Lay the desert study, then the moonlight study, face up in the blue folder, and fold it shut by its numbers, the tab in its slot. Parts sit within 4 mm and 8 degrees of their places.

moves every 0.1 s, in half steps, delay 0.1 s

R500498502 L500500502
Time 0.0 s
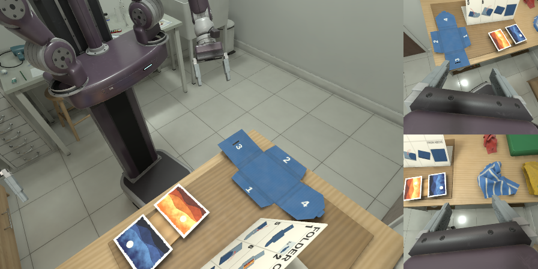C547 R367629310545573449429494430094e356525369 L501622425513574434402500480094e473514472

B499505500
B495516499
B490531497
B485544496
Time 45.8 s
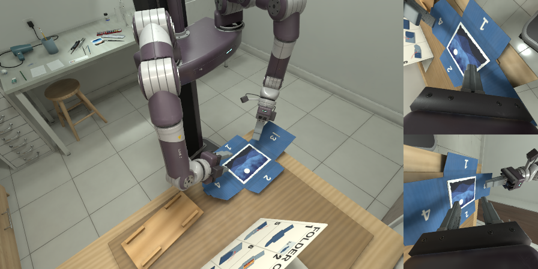C547 R510669373561554558524418552048e470573365 L538677400468576443517563575000e556564437

R495506528474474489500 L464518435512494518500
R495506528472476489500 L471514445510496514500
R495508528472474489500 L479510458508496510500
R495508526474474489500 L489504478
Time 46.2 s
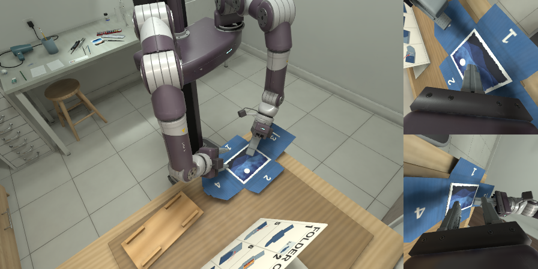C547 R509671379555560558505428570048e472570367 L531681386461577449507557582000e548570432

R495508526474474489500
R493506526474474489500
R495506526472474489500 L500498504
R495508524472474489500
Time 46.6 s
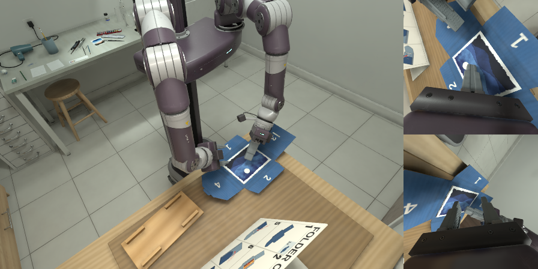C547 R507673384550567555485444581048e474567369 L529682383460577450505556583000e547571431

R495508524474474489500
R495506524474474489500
R495506524472474489500
R495508526472476489500
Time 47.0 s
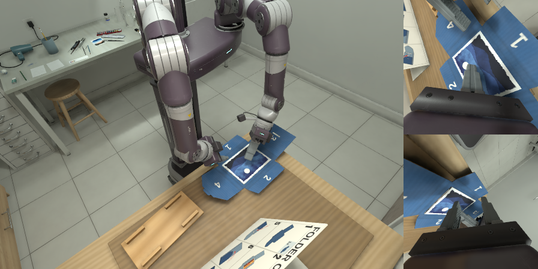C547 R506675388546573551465462586048e475565373 L529682383460577450505556583000e547571431

R495508526474476489500
R495506524474474489500
R497506524474474489500
R497506522474476489500
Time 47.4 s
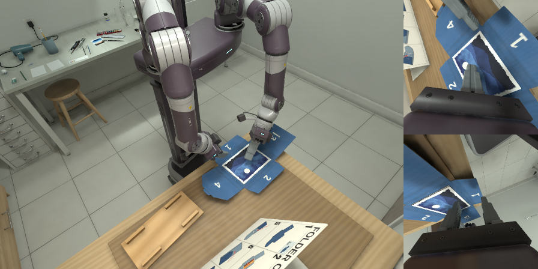C547 R505677393544579544447483583048e476563377 L529682384460577450505556583000e547571431

R496506520478478491500
R496502514486486494500
hold
hold
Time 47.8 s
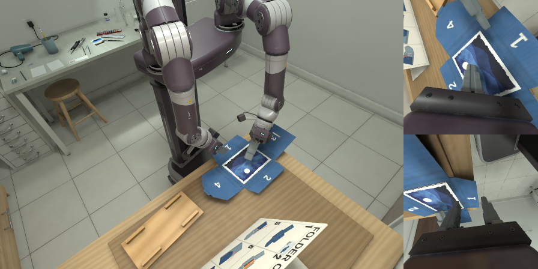C547 R505678397543582538435499576048e477562382 L529682384460577450505556583000e547571431

hold
L498514502
R500502502 L498528502500502502500
R500518502 L498526502
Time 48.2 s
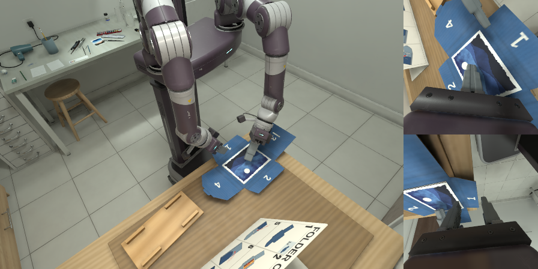C547 R504678397543582538435500576048e477562382 L529684384460577450505556583000e547572431

R502536500 L500514502
R502544502 L500510502
R500542500 L500510502
R502524498498498500500
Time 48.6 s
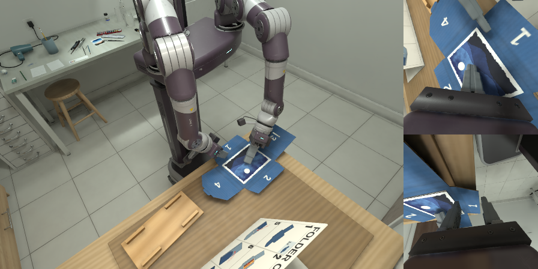C547 R505686397543582538435499576048e477568381 L529687383459576450505556583000e547577431

R506504494
R508486492
R508478494
R510474490
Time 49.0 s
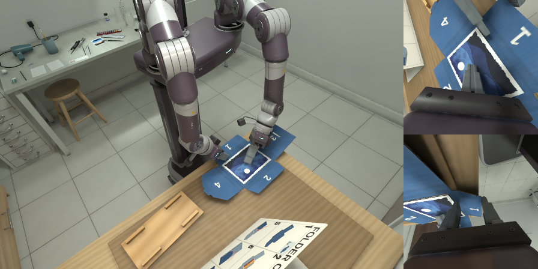C547 R506686396543582538434500575048e478571380 L529688383459576450505556582000e547577431

R512472488
R516472484
R516476484
R512484488
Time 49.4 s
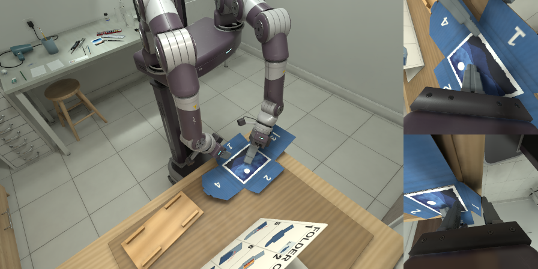C547 R508681393542582538434499575048e479566380 L529688383459576450505556582000e547577431

hold
hold
R502498500500502498460
R502498500500502498460
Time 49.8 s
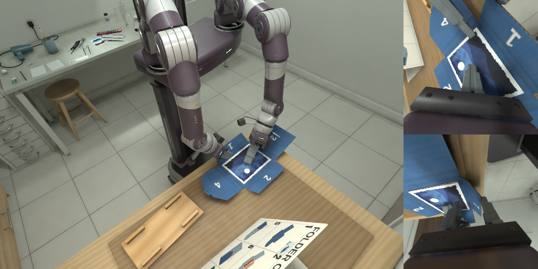C547 R509680392543582538434500575048e480564380 L529688383459576450505556582000e547577431

R502498498500500500462
hold
hold
hold
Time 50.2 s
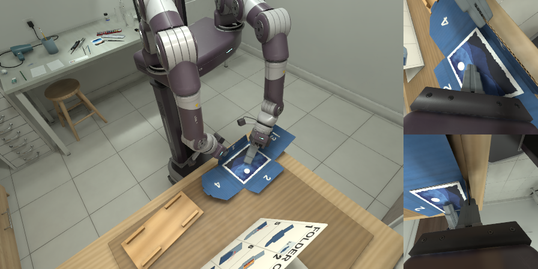C547 R509680391543582538434500575001e480564380 L529688383458576450505556582000e547577431

R498498504500500500500
hold
hold
R496506506504500504500
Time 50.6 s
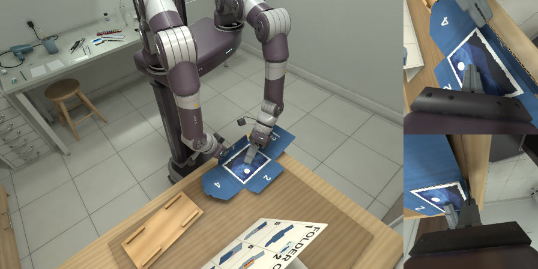C547 R509680391544582537434501575001e480564380 L529688383458576450505556582000e547577431

R494514510506500506500
R494522510506500506500
R496524506506500506500
hold
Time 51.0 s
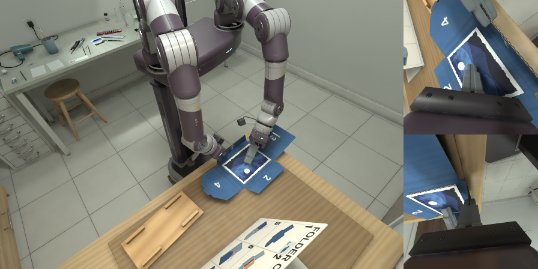C547 R508682393541582540434496575001e480566379 L529688383459576450505557582000e547578431

hold
R500500502498500498500
R500494502496500496531
R500494502496500498500
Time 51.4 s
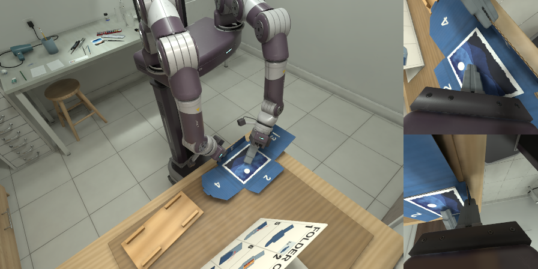C547 R508683393541582540434496575001e480567378 L529688383459576450505557582000e547577431

hold
hold
R502498498
R512496488498504498500
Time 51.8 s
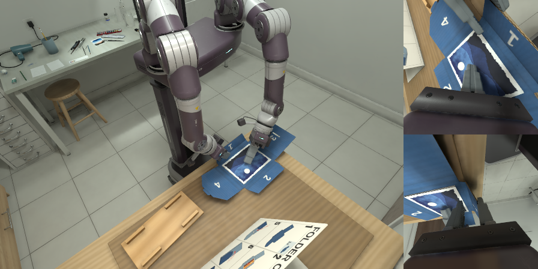C547 R508682393541582539434497575032e480566379 L529688383459576450505556582000e547577431

R521494475496508496500
R525496473
R521502477498500498500
R518506482498496500500
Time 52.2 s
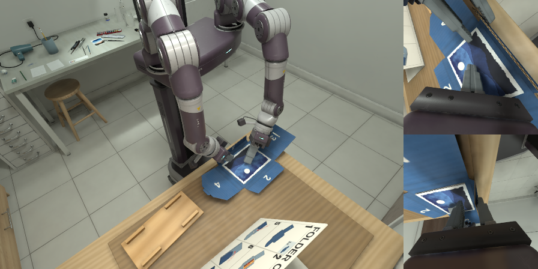C547 R512682388544582537437499577032e481566379 L529688383459576450505556582000e547577431

R516508484498496500500
R514510486500496500500
R512510488
R512510490
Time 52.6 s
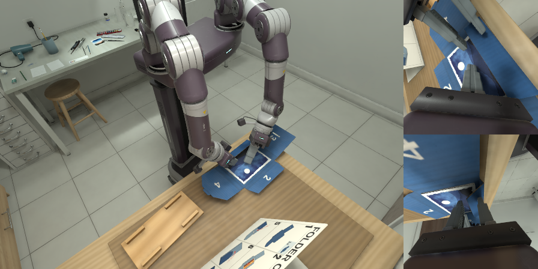C547 R515683385543582538434499575033e483568377 L529688383459576450505556582000e547577431

R510510492
L500502502
L500498502
L500494502
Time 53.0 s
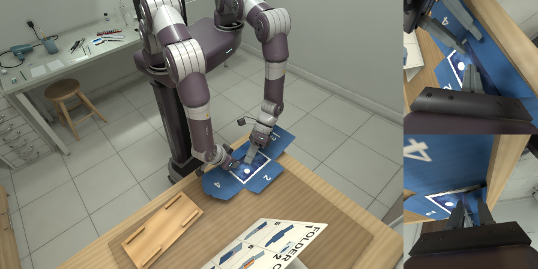C547 R516685383543582538434499575032e484571376 L529687383459576450505556583000e547577431

L498490504
L494482508
L490478514
L484484518
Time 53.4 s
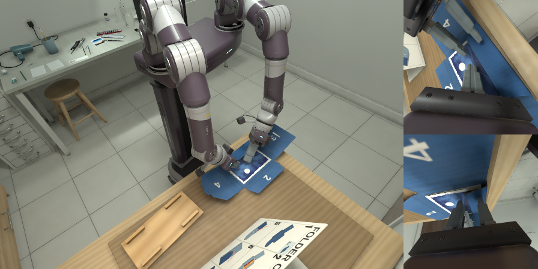C547 R516685383543582538434499575032e484570376 L528685384459577451505556583000e547575431

L483496522
L488508516
R500498502 L494516508
R502482500 L498514502
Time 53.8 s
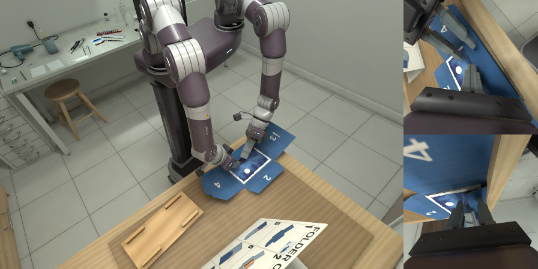C547 R516685383543582538434499576032e484570376 L526685387459577451505556583000e546573431

R508466494498500500516 L500512502
R525464475 L500510502
R545474453 L500510502
R557486437
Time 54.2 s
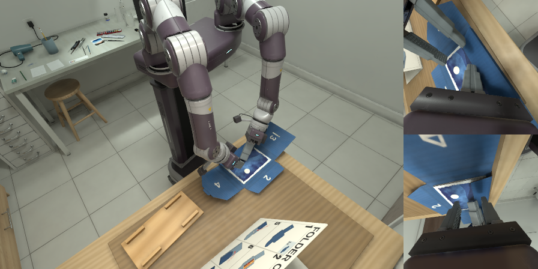C547 R520679379543582537434500576048e485566377 L526687387459576450505556582000e546576431

R560494433 L500508502
R560498433500500498500
R557496437
R547496449
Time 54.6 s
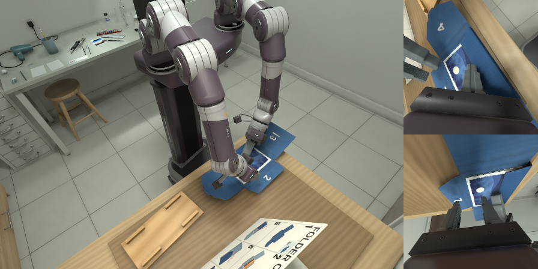C547 R532678365543582538434500575048e491570373 L526688387459576450505556582000e546576431

R535496463
R518498482
R506498494
hold
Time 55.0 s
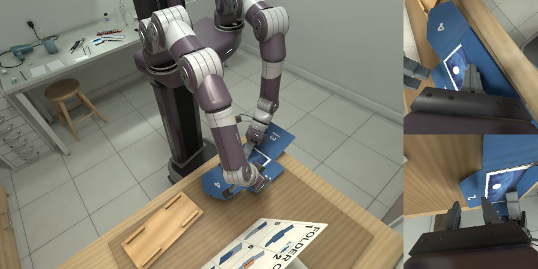C547 R538678358543582538434500575048e493574372 L526688387459576450505556582000e546576431

hold
R498518502
R498538502
R496548502
R496542500
